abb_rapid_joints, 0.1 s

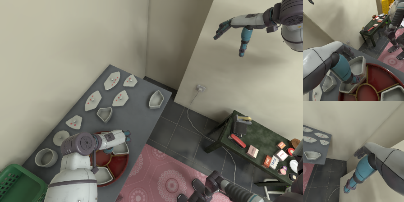R joints 92 67 -33 127 -107 100 -133, 597 -327 408, 0 0 -100, 100 0 0, 119, tips 21 -14 152, 30 130 154, 6 130 155. L joints 83 69 -63 105 112 -71 -67, 609 319 104, 1 -1 -100, 6 100 -1, 71, tips 21 -12 153, 34 -104 155, 9 -104 155. Torso joints 453. Base. Camera 396 352 898, 34 -35 -87, -64 -77 7
T_ROB_R: MoveAbsJ [92.2,67.5,-33.2,127.0,-106.9,100.1,-132.7], vmax, fine, tool0;
T_ROB_R: g_MoveTo 119.0;
T_ROB_R: Set_thumb [21.3,-13.6,151.9];
T_ROB_R: Set_index [29.9,129.6,153.6];
T_ROB_R: Set_middle [5.7,130.3,154.5];
T_ROB_L: MoveAbsJ [83.3,69.1,-63.3,104.7,112.1,-71.0,-66.7], vmax, fine, tool0;
T_ROB_L: g_MoveTo 71.0;
T_ROB_L: Set_thumb [21.5,-12.2,153.4];
T_ROB_L: Set_index [34.0,-103.5,155.0];
T_ROB_L: Set_middle [9.1,-103.6,154.6];
Set_torso [452.9];
Set_base [0.0,0.0,0.0];

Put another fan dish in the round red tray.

T_ROB_R: Set_thumb [21.2,-13.5,151.9];
T_ROB_L: MoveAbsJ [84.8,66.8,-63.7,101.1,115.2,-84.8,-83.6], vmax, fine, tool0;
T_ROB_L: g_MoveTo 56.2;
T_ROB_L: Set_thumb [22.2,-29.0,152.3];
T_ROB_L: Set_index [33.5,-95.4,154.8];
T_ROB_L: Set_middle [8.8,-94.5,153.3];
Set_base [-0.1,0.0,0.0];
